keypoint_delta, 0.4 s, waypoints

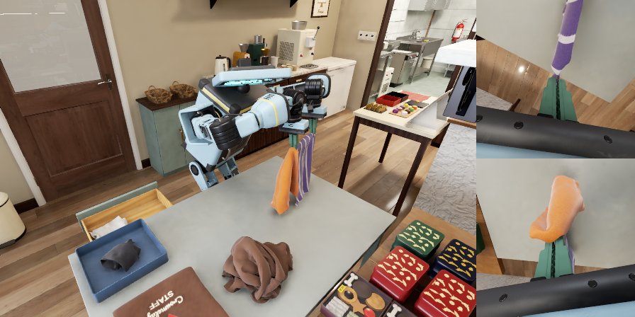R 237 528 974, 11 99 -7, -80 13 58, 2. L 360 529 1144, 11 99 -8, -80 13 59, 2. Base. Camera 1649, 0 51 86, 100 0 0

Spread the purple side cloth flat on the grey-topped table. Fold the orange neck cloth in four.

R524501496497500504503499498 L519499501503500497497502503 B484501486
